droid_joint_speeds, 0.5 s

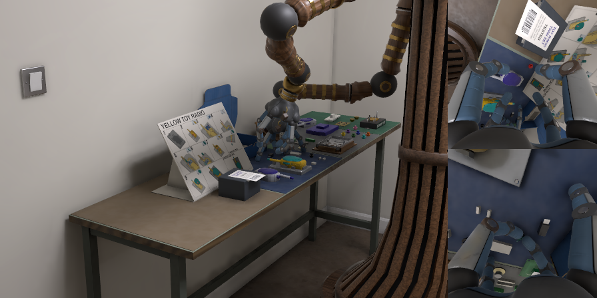R joints -28 7 -1 84 0 -92 53, 533 6 11, 0 0 -100, 91 -41 0, 6, tips 0 -12 164, 123 0 174, 0 13 164, -122 0 174. L joints 79 79 -147 136 14 -69 -20, 391 353 168, 33 12 -94, 22 96 20, 80, tips 0 50 179, 50 0 179, 0 -50 179, -50 0 179. Torso joints 565. Base. Camera -689 2228 783, 54 -79 -28, -83 -56 -1

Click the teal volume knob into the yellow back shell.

[0.00, -0.01, 0.00, 0.08, 0.00, -0.07, 0.00, 1.00, 0.000, 0.000, 0.000, -0.007, 0.000, 0.004, 0.000, 0.000, 0.000, 0.004, 0.000, 0.002, 0.00, 0.00, 0.00, 0.00, 0.00, 0.00, 0.00, 0.59, 0.000, 0.000, 0.000, 0.000, 0.000, 0.000, 0.000, 0.000, 0.000, 0.000, 0.000, 0.000, 0.000, 0.000, 0.000, 0.000]
